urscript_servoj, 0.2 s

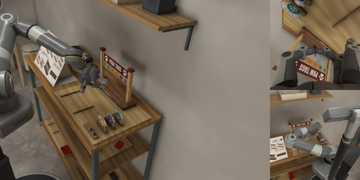R joints -46 70 -93 137 -52 -79 0, 517 -209 191, 49 -21 -84, -14 94 -31, 0, tips 0 -11 157, 30 108 170, 0 9 159, -30 106 172. Torso joints 829. Base. Camera -377 -842 937, 75 33 -57, 47 -88 10
servoj([-0.8074, 1.2132, -1.6217, 2.3914, -0.9011, -1.3717, -0.0073])
rq_move(255)
set_thumb([0.000, -0.011, 0.157])
set_index([0.030, 0.108, 0.170])
set_middle([0.000, 0.009, 0.159])
set_ring([-0.030, 0.106, 0.172])
set_torso([0.829])
set_base([0.000, 0.000, 0.0000])

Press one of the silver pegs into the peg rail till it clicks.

servoj([-0.8922, 1.1807, -1.5704, 2.4037, -0.7857, -1.2068, 0.2036])
set_thumb([0.000, 0.011, 0.139])
set_middle([0.000, -0.027, 0.128])
set_ring([-0.030, 0.108, 0.171])
set_base([0.000, 0.000, 0.0001])
